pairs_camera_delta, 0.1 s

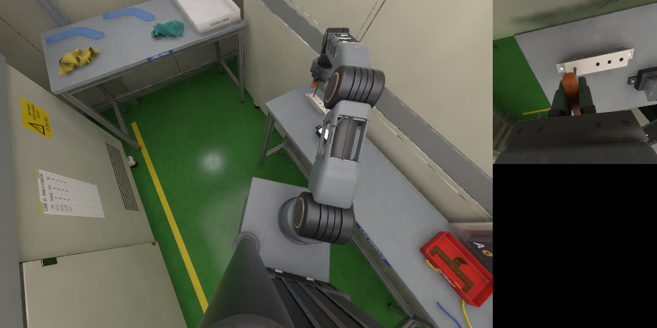R 331 -367 755, 9 39 92, 50 78 -38, 15. Base. Camera 667, 0 -36 -93

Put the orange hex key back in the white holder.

position x=-1 y=+0 z=+4 rotation rx=-0.5 ry=+0.9 rz=-0.3 grip=-15 | base forward=+0 left=+0 turn_left=+0.0
